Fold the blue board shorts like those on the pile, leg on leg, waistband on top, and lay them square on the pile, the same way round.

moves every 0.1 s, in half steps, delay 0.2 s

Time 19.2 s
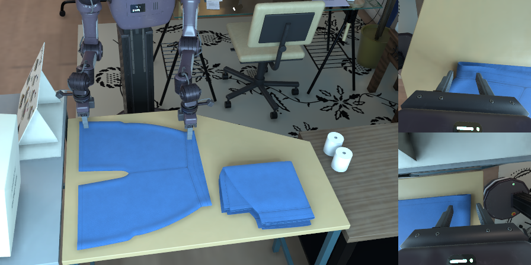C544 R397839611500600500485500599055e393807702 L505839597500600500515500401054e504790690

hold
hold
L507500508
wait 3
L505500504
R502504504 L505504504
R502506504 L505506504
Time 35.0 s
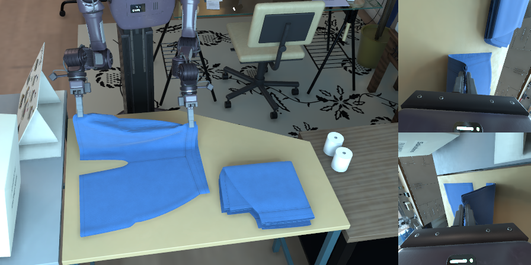C544 R404792567509576436489565575004e406803679 L507817582509581442512441420005e503798703

R511502450503500501500 L510498469496498500500e499470453
R510502451 L509498470
R509502454502500499500 L509498470497500499500
R510504456503500501500 L510500472496500497500
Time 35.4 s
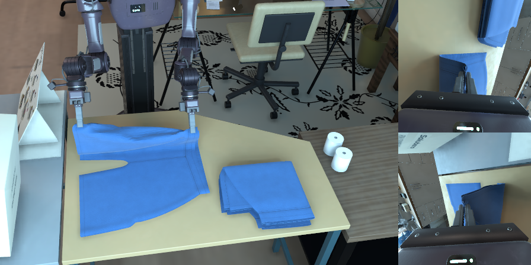C544 R406792554509578438489562578004e405798668 L509816574509579440512439421005e503795697

R509504458 L509502475
R506504462501500502500 L508502477497500499500
R508504466502500499500 L509502479497500499500
R508504468502500499500 L510502481
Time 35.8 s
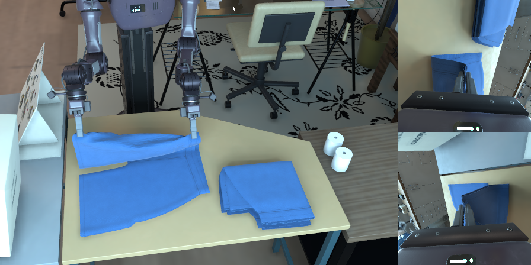C544 R408794542508580440489560579004e405791657 L510817565509578438511438423005e502791691

R505504472e509458454 L506502483497498499500
R504504475501500502500e508458457 L506502485
R507502480 L508500489497500499500
R505502484 L508500493
